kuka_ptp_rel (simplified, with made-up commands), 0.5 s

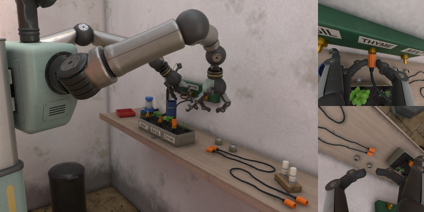R joints 129 48 -133 87 -70 24 14, 603 -383 1007, 14 7 -99, -37 93 1, 20, tips 0 -20 129, 23 101 131, 0 18 130, -23 101 130. L joints 110 -5 -127 58 -30 9 -111, 791 -122 1014, 58 -37 -72, -26 -93 27, 12, tips 0 18 144, 23 -83 144, 0 -12 146, -23 -77 145. Torso joints 686. Base. Camera -482 -989 1349, 75 61 -25, 64 -77 1

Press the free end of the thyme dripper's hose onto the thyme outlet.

R: PTP_REL {A1 -0.24, A2 -0.21, A3 -0.05, A4 -0.45, A5 0.10, A6 0.17, A7 -0.20}
R: GRIP(19.6)
R: SET_ring({ring_x 0.0, ring_y 4.3, ring_z -5.6})
L: PTP_REL {A1 -2.33, A2 -1.57, A3 1.66, A4 -5.84, A5 -1.61, A6 1.87, A7 -3.29}
L: GRIP(0.6)
